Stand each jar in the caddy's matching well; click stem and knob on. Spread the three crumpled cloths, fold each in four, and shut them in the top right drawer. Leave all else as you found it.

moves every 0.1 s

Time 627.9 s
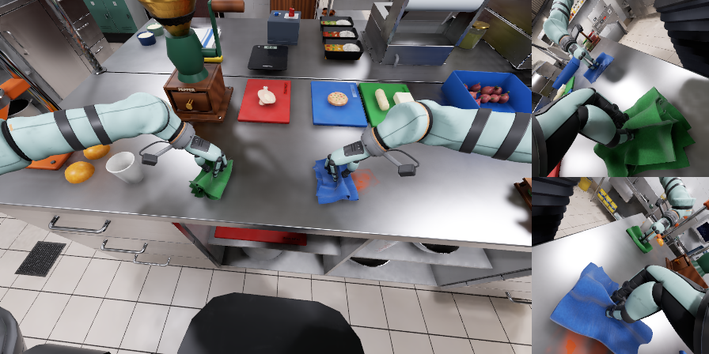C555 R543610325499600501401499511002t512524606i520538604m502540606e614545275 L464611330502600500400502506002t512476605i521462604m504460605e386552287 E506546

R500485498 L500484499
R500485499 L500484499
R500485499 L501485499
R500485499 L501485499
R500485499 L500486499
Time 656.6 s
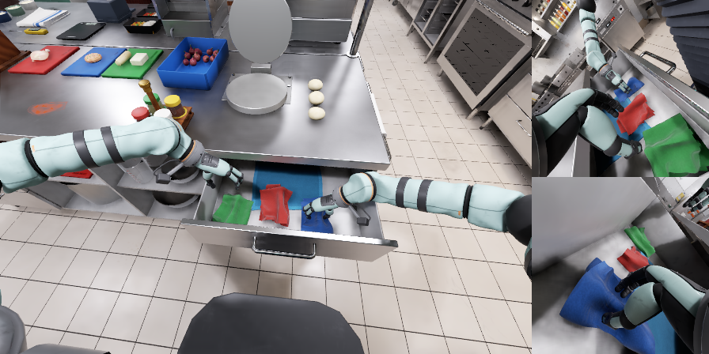C555 R540660320502600500401502511038t513514605i518564605m504564605e605574278 L469619325504600499400504502054t513494604i518427605m503427605e387559287 E506546

Rm500501501
Rm500502501
hold
hold
R500500499
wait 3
R501500499m499503500
hold
R500501499
Rm500502501
hold
hold
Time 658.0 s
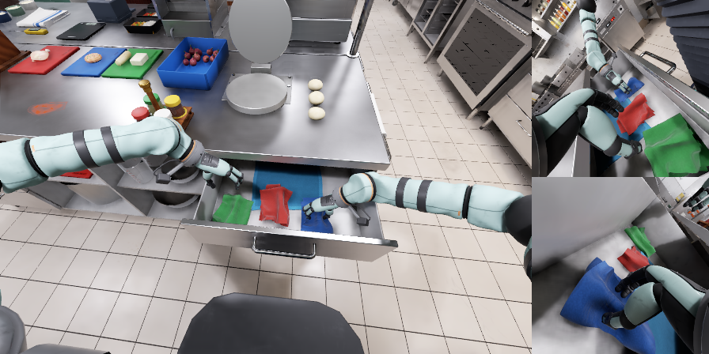C555 R540661320502600500401502511038t513514605i518565605m503564605e605575278 L469619325504600499400504502054t513494604i518427605m503427605e387559287 E506546

Rt500496499i499503500m500506501
R501500499t500489499i499510500m500513500
Rt500482499i499518500m500521500
Rt500481500i500524498m501527498
Rt500488500i500520496m501523497
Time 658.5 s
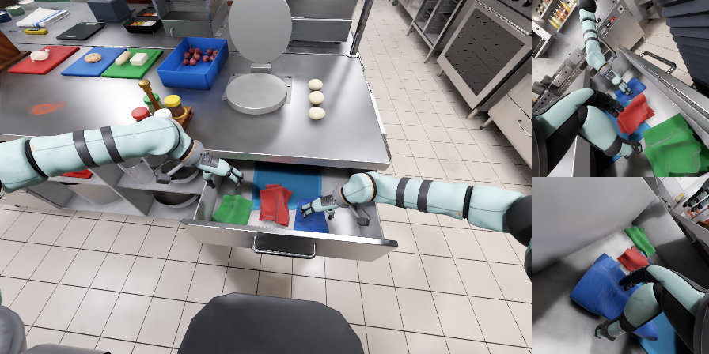C555 R540661320502600500401502511080t512495604i517587605m503587604e605575278 L469619325504600499400504502054t513494604i518427605m503427605e387559287 E506546

Rt500496500i500512496m501516497
R500500499i500498501m500507499
R500500499i501494502m500501500
R501500499i501494502m500497502
Ri501494501m500495502
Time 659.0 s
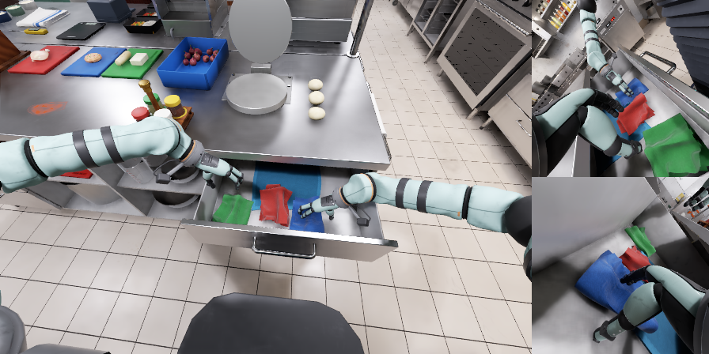C555 R540661320502600500401502511081t512494604i518588604m504595603e605575278 L469619325504600499400504502054t513494604i518427605m503427605e387559287 E506546

R502501499i500494501m500494502
R502501499500500499500i500495501m499492502
Ri500496501m499491502
Rm499491502
R502502499m499490502
